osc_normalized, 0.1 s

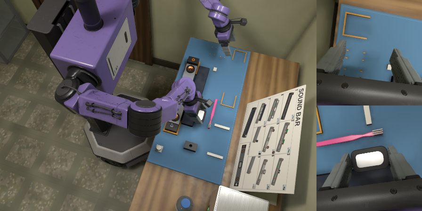R 491 -39 63, 45 -1 -90, -1 -100 0, 67. L 537 328 116, 44 0 -90, -1 -100 0, 82. Base. Camera 486 -544 1160, -16 40 -90, 95 31 -2

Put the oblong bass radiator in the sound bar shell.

[-0.101, 0.083, 0.031, -0.021, -0.021, 0.001, -0.21, 0.000, 0.000, 0.000, 0.000, 0.000, 0.000, -0.74, 0.000, 0.000, 0.000]
